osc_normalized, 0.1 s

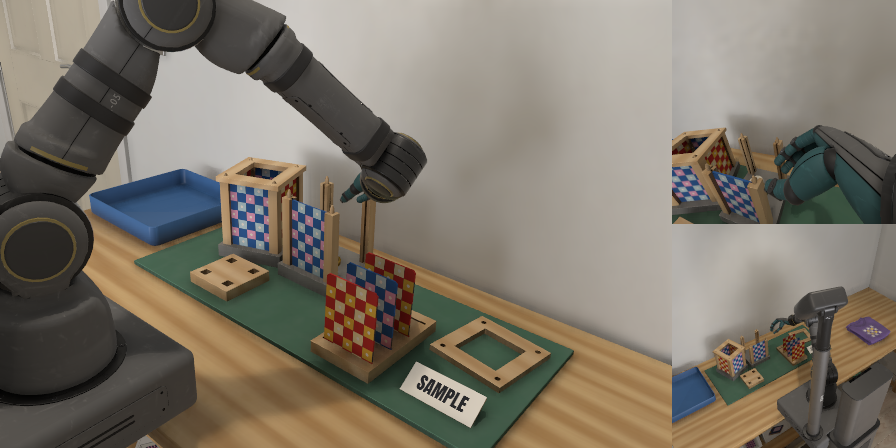R 529 -46 212, 3 77 -64, 100 -5 -2, 19, tips 13 24 105, 18 55 105, 3 55 106. Base. Camera -167 -582 559, 71 58 -41, 64 -77 3

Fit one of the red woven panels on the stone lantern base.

[-0.024, -0.136, -0.058, -0.009, 0.004, 0.020, 0.54, 0.000, 0.000, 0.000, 0.000, 0.000, 0.000, 0.000, 0.000, 0.000, 0.000, 0.000, 0.000]
